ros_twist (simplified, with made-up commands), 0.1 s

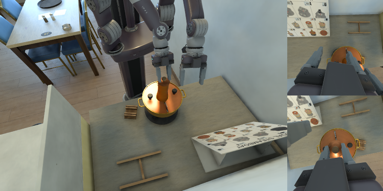R 433 -79 330, 44 -15 -88, -32 -95 0, 40. L 542 -9 363, 43 -25 -87, -50 -87 0, 78. Base. Camera 795 -389 877, -50 26 -83, 52 85 -5

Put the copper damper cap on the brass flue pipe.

right_twist: {linear: {x: -0.012, y: 0.006, z: 0.077}, angular: {x: 0.00, y: 0.00, z: 0.00}}
right_gripper: {position: 0.040}
left_twist: {linear: {x: 0.000, y: 0.000, z: 0.000}, angular: {x: 0.00, y: 0.00, z: 0.00}}
left_gripper: {position: 0.078}
cmd_vel: {linear: {x: 0.000, y: 0.000}, angular: {z: 0.00}}
